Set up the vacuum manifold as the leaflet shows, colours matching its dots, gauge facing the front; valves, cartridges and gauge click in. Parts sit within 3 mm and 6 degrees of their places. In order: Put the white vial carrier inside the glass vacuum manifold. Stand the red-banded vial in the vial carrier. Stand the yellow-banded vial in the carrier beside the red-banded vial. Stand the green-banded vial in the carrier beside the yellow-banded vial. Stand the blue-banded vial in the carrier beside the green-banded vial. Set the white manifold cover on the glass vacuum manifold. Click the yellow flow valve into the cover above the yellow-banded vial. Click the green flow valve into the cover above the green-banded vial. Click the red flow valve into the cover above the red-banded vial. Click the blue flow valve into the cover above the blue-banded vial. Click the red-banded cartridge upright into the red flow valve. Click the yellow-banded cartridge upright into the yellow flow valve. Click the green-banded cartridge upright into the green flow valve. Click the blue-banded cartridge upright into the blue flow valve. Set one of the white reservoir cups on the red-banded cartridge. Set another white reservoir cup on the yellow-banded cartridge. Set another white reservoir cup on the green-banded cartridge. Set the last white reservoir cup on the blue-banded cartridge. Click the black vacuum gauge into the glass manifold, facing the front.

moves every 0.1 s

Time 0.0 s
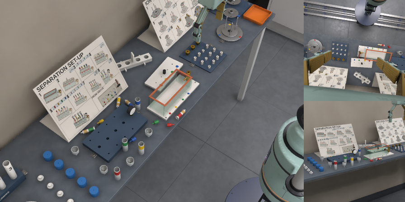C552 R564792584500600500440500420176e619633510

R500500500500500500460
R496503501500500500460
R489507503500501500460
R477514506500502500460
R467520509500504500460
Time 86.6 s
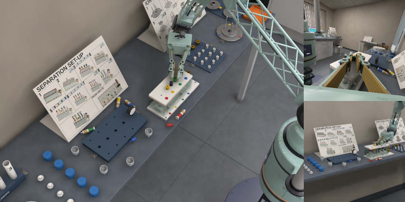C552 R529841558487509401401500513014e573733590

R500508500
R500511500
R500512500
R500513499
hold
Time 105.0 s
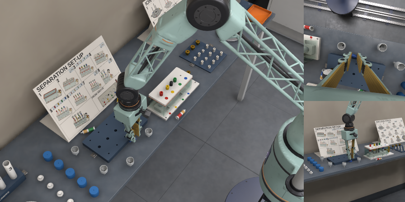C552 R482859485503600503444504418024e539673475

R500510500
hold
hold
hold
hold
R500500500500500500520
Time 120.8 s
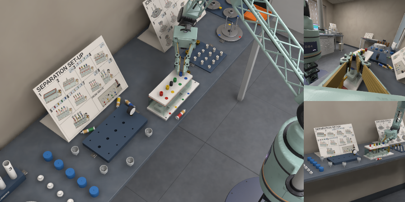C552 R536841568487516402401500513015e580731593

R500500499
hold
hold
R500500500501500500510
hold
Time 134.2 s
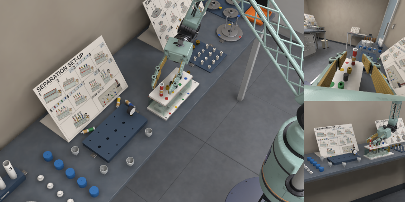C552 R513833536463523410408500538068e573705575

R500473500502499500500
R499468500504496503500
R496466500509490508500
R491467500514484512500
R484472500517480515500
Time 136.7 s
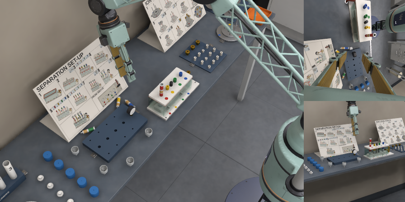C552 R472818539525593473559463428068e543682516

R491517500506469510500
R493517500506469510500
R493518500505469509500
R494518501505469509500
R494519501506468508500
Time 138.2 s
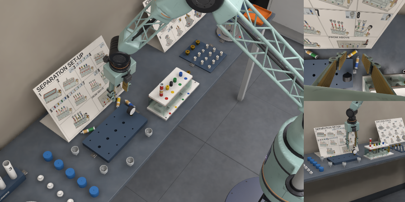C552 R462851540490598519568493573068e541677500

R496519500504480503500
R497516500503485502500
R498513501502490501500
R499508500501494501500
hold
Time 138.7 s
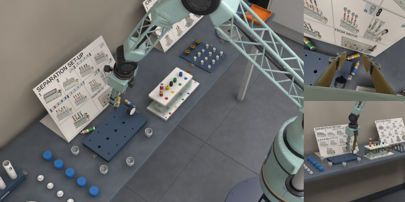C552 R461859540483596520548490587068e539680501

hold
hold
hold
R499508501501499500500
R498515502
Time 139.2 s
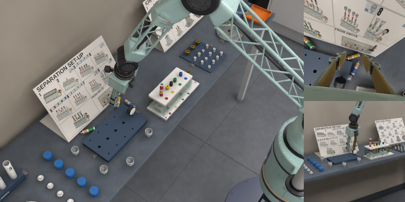C552 R461860540482596521547490588068e538680501

R498518502
R499513502
hold
hold
R500500500
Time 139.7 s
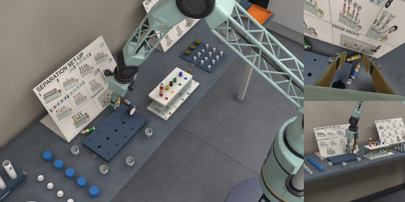C552 R460865540482596521547490588068e535684502

hold
R500500500500500500460
R500500500500500500460
R499500500500500500460
R500500500500500500460
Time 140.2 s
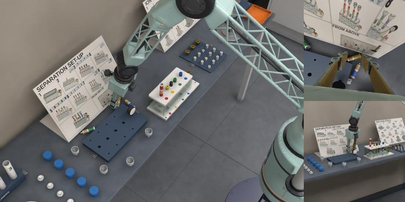C552 R460865540482596521547490588059e535684502

R500500500500500500490
R500500500500500500490
R500499500500500500490
R500493500
R500485500
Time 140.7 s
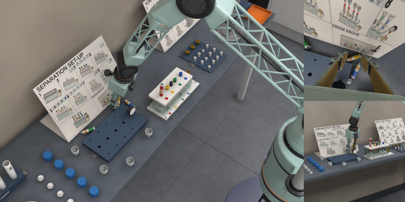C552 R460864540482596521547490588058e536684502

R501477501500502500500
R503475503500504500500
R510480509500507500500
R518489516500509500500
R526500524500513500500
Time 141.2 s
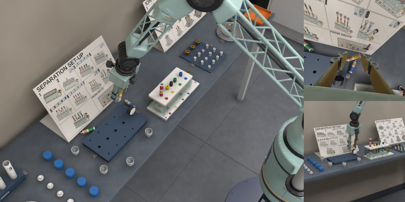C552 R464854544483596522554490583058e542677502

R531505529500517500500
R532509529500518499500
R529512525501515499500
R519517517501511499500
R511520510501508499500
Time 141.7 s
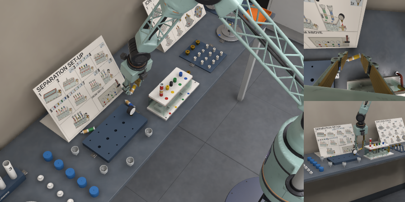C552 R478859556489596525574491567058e544678510

R504519504501505499500
R501514501501502499500
R500506500
R500502500
hold
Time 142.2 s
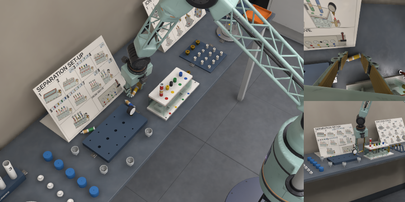C552 R479865558491596527577490563058e541682511

hold
R500500500500500500510
hold
hold
hold
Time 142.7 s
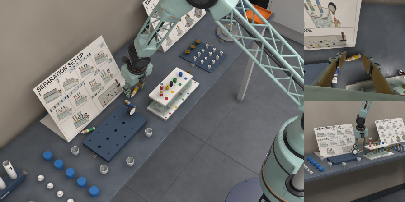C552 R479865558491596526577490563068e541682511

hold
hold
R500497500
R501490499
R501486498499502500500
R501488498498505500500
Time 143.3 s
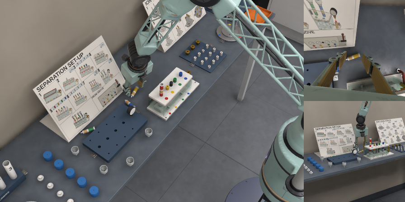C552 R480861557491596526578491562068e543680511

R500493499495511500500
R500497499493517500500
R500498500490522501500
R500500499489526501500
R500500500488528501500
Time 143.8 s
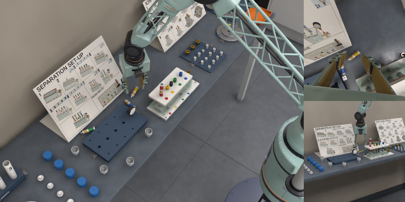C552 R480860557497599514595498530068e544680514

R500499499487529501500
R500500501487528502500
R500500501487528502500
R500501501488527502500
R500501501489524501500
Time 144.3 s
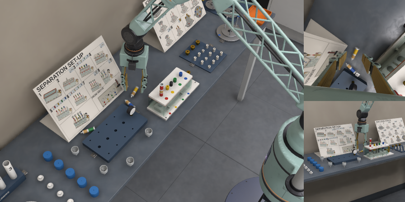C552 R480860557497600494598502480068e546683524

R500501500491520501500
R500501501492516501500
R500500501494512501500
R500500501496508501500
R500501499498505501500
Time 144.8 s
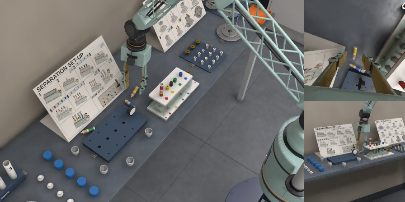C552 R479860557493599485591500458068e548685530

hold
hold
hold
R500500500500500500460
R500500500500500500460
R500500500500500500460
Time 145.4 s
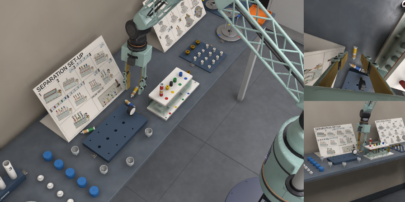C552 R480860557493599485590500457051e548685530

R500500500500499500467
hold
hold
R500504500
R500511500499501500500
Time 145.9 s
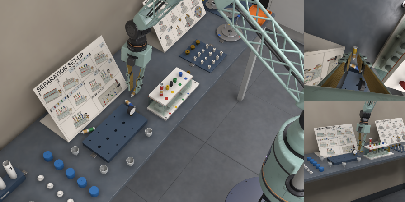C552 R480861557493599485591500458025e548685530

R499516499
R499515499
R500510499
hold
R500501500
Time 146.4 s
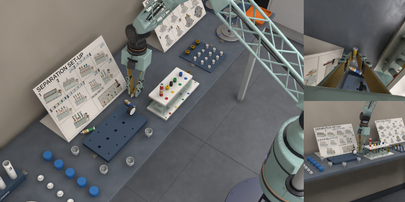C552 R479866556493598484590500457025e546689532

hold
hold
R500500500500500500475
hold
hold
hold
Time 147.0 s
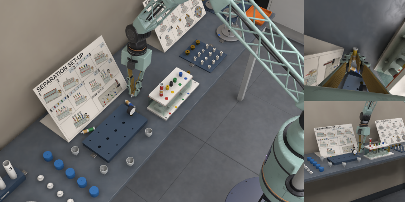C552 R479867556493598484590500457016e546689532

hold
hold
R500496500501500500500
R500488500502500499500
R501476500505500497500
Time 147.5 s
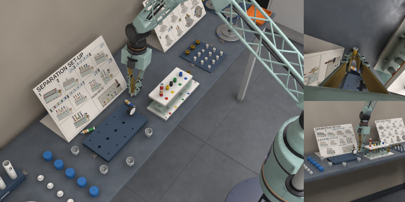C552 R479865556493599485590500457015e546688531

R502466499509501495500
R504459497513501491500
R506454497517502489500
R507453497520502486500
R507452497523503485500
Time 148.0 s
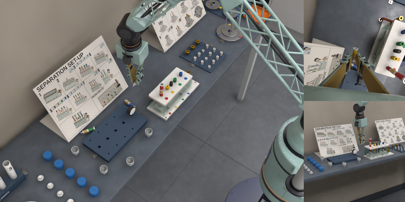C552 R482841555508599510589498454015e550674514

R507452497526503483500
R510451496527503482500
R513452495529503482500
R518456492529504482500
R523461488529504482500
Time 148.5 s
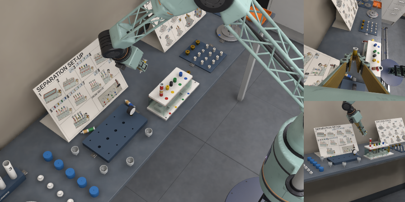C552 R490818552534580549585497447015e546669491

R530472485528504482500
R536483481527504482500
R541494479526504482500
R542501478524504483500
R539507480521503486500
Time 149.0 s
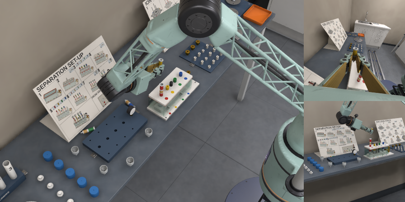C552 R509812542553542574582499442015e534679474

R531514483517503488500
R520523489513504491500
R510531494510504493500
R504533498506503495500
R502530500
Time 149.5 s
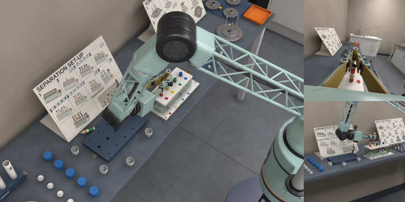C552 R516824538560519577579500439015e518700469

R501522500
R501522500
R500522500
R498502501500500500500
hold
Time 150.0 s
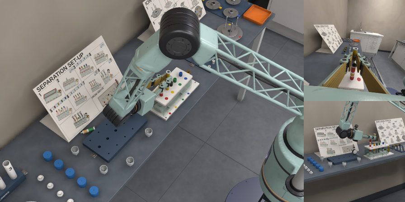C552 R516824538558527577579501439015e520697470

hold
hold
R500502500
hold
R500501500
R500499500
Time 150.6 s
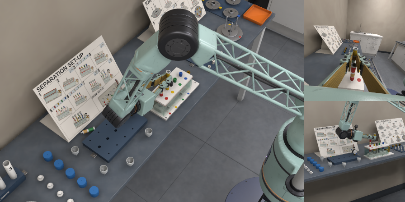C552 R516825538559525577579501439015e519698470

hold
hold
R501504500501500498500
R502509500503500497500
R502516501
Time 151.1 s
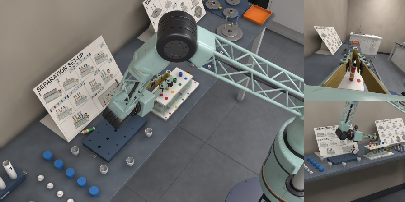C552 R517825538560522577579500439015e518700470

R501523501
R499528502
R498502501500500500500
hold
R500502502504501498500
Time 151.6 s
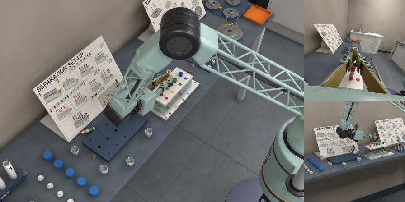C552 R517825538559525577579499439015e520697470

hold
R500503500
hold
R500501500
hold
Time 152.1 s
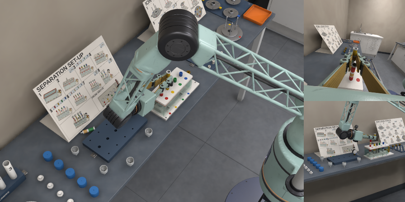C552 R517825538559525577580499440015e519698469

R500499500
hold
hold
R500492500500502501500
R501487500500504501500
R505485497499511502500
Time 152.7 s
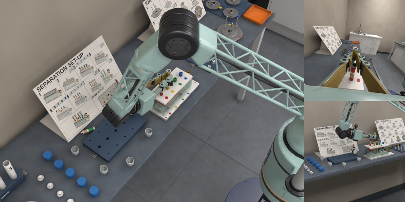C552 R517822538561524576578500437015e520697470

R509489495499518504500
R513493492500526505500
R516497491500531505500
R517500491500533504500
R517501491500534503500
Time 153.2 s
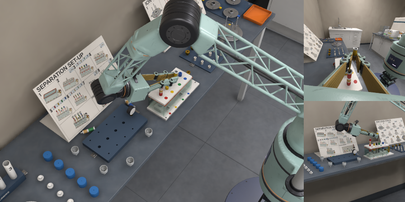C552 R523819534584532544545505411015e522697484

R516501491500534503500
R515501493500535503500
R515501495500535502500
R514501498499535502500
R512501502499535501500
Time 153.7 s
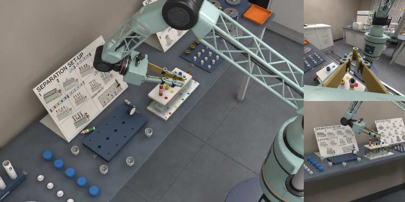C552 R531819530593536491488507401015e526701510

R508500508499535501500
R502500511498535501500
R497500512498535500500
R493500512497535500500
R491501512497535500500
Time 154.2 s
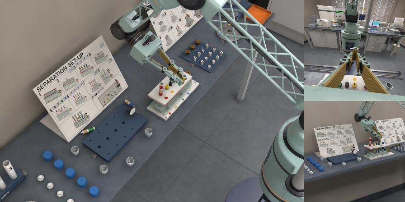C552 R531819535571536440435505425015e540704539

R490500512496535500500
R488500512496535500500
R487500512495535500500
R486500512494535500500
R485501513494533500500
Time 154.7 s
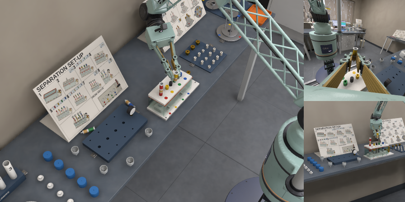C552 R525819541526529408404502473015e558706562

R485502513494530500500
R488506511495525501500
R492511508496520501500
R496518504498513500500
R498523501
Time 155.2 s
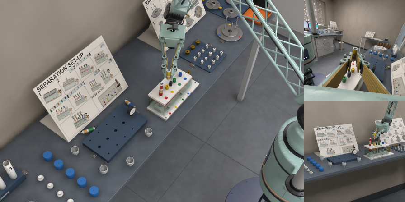C552 R520823546489521403401500512015e570708575

R499522500
R500516500
R501508500501500500500
hold
hold
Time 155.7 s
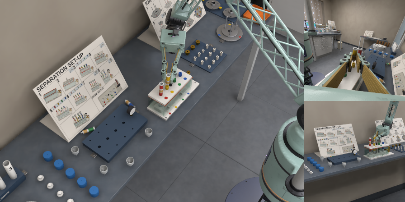C552 R520830545487521403401501513015e569713577

hold
R499502501
R498505502
R499507502
R500508501
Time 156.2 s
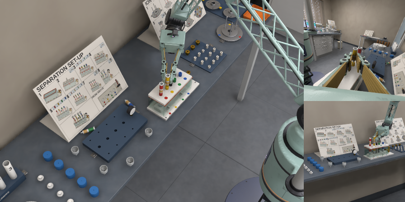C552 R519832546488521403401501513015e568714577

R500507500
R500509500501500500500
hold
hold
R500507499
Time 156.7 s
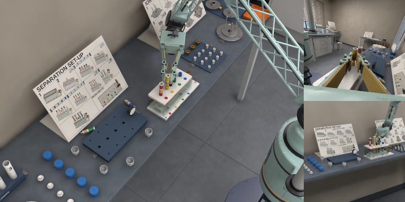C552 R519832546487519403401500513015e568717579

R500504499
R500502499
R500501499
hold
R500501500501500500500
